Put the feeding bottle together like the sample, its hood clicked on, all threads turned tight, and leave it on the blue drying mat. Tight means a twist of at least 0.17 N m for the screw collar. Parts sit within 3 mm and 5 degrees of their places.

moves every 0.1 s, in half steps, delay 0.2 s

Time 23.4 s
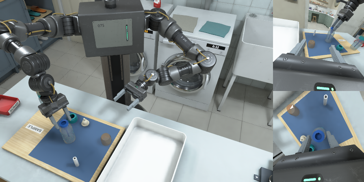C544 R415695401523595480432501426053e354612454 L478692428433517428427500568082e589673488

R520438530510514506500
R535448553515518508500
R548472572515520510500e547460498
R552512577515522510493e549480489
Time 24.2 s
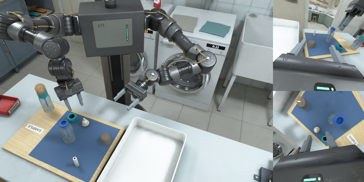C544 R428689420510599491417503444046e366602453 L478692428433517428427500568082e589673488

R503584512511520510500
R500558506508516508500
R499534502503510505500
R501518502
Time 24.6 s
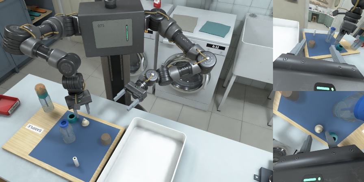C544 R430707425502600498410501456046e376613445 L478692428433517428427500568082e589673488

R500506500
hold
hold
hold
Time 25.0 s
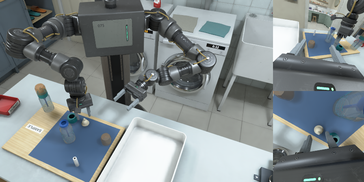C544 R430712425500600500408500460046e378617444 L478692428433517428427500568082e589673488

hold
R502498499
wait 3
R498520501502500499500
R498540501e504522493
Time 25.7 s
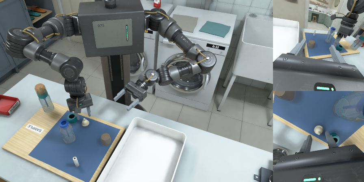C544 R431711425500600500408500460046e378616444 L478692428433517428427500568082e589673488

R498550501e510528491
R500546500
R500532500
R500518500500502500480
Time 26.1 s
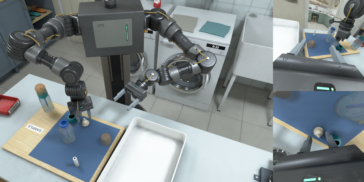C544 R430718425500600501408500460046e379620443 L478692428433517428427500568082e589673488

hold
R500502500500500500500
hold
hold
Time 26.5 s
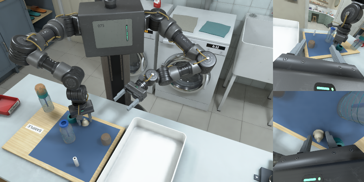C544 R430723425500600501408500461042e379623442 L478692428433517428427500568082e589673488

hold
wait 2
R500476500500496500500
R498448499500492500500
R493410489500486500500
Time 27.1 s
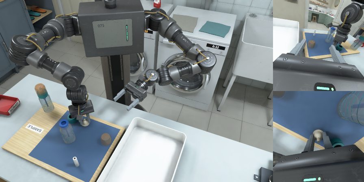C544 R430722425500600501408500460028e379623442 L478692428433517428427500568082e589673488

R486386479500480500500
R475376461500474500500
R465384447501474502500e494424533
R454402430501474502500e505438528
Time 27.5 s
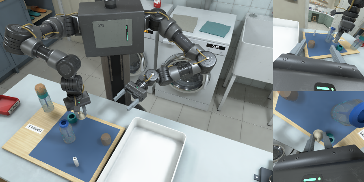C544 R428703421500600500414501449028e377613445 L478692428433517428427500568082e589673488

R450426420500474500500e513458517
R452468428500474500500
R463504446500476500500
R477522469500482500500
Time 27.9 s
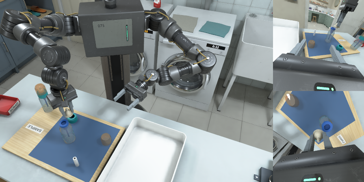C544 R419684407500600501425501434028e377600451 L478692428433517428427500568082e589673488

R492520488498490501500
R499512498
hold
hold
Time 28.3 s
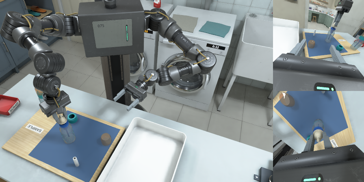C544 R415688401500600501432501427028e378602450 L478692428433517428427500568082e589673488

hold
hold
R500500500
hold
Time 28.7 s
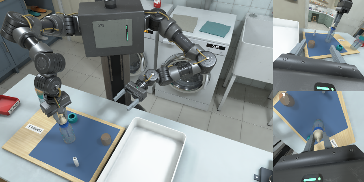C544 R415688401500600500432500426028e378602449 L478692428433517428427500568082e589673488

hold
R502506499
R502510499
R502514499
R500512500
R498510501
